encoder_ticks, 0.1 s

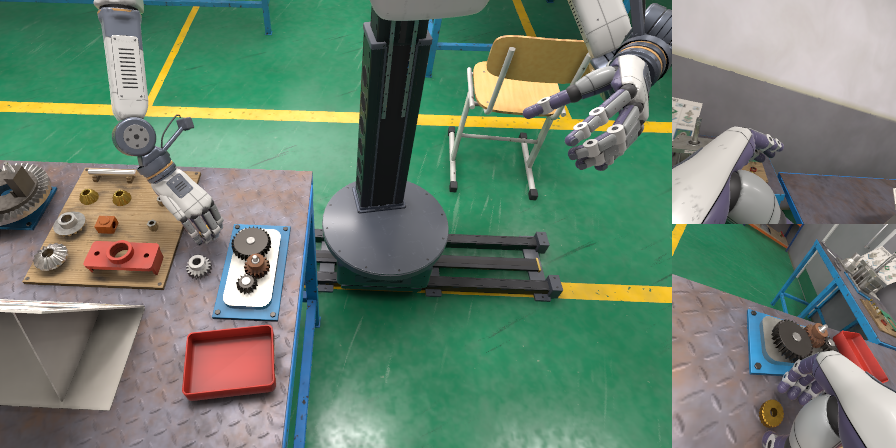R joints 52 87 -101 84 157 -32 -103, 367 -518 793, 0 0 -100, 70 72 0, 44, tips 15 17 124, 21 76 125, 4 77 125, -13 77 121, -28 79 109. L joints 42 22 -28 107 -123 48 -132, 603 -5 1183, 9 -89 -44, -93 8 -36, 96, tips 15 12 123, 21 -106 124, 4 -106 125, -13 -107 122, -28 -104 102. Torso joints 753. Base. Camera 1004 -337 1547, -62 10 -78, 15 99 0
2639,3041,900,3003,3831,1685,875,44,15,17,124,21,76,125,4,77,125,-13,77,121,-28,79,109,2521,2302,1733,3264,645,2594,548,96,15,12,123,21,-106,124,4,-106,125,-13,-107,122,-28,-104,102,753,0,0,2048

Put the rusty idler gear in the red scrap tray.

2673,3101,940,3069,3715,1656,998,44,15,17,124,21,77,125,4,78,125,-13,76,121,-28,79,109,2521,2302,1733,3263,645,2594,548,96,15,12,123,21,-106,124,4,-106,125,-13,-107,122,-28,-104,102,753,0,0,2048
